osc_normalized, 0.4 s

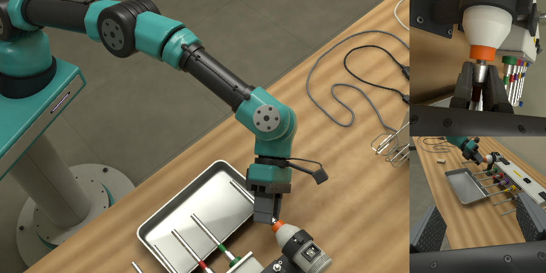R 486 -303 289, 74 64 -21, 68 -67 31, 94. L 885 15 94, 29 -81 -51, -22 -58 79, 17. Camera 1069 -340 978, -37 43 -82, 85 51 -11

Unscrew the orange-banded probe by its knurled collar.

[0.001, 0.001, 0.000, 0.000, 0.000, 0.000, -1.00, 0.003, -0.002, 0.002, -0.210, 0.073, 0.004, 0.43]
